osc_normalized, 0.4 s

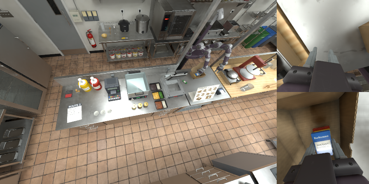R 433 -3 49, 1 0 -100, 100 5 1, 55. L 503 312 141, 14 4 -99, -62 -77 -12, 40. Base. Camera 1306 -1551 1540, -41 14 -90, 21 98 6

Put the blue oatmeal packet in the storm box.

[0.000, -0.002, -0.001, -0.003, 0.002, 0.000, -0.60, -0.001, -0.005, 0.002, 0.000, 0.000, 0.000, 0.14, 0.000, 0.000, 0.000]
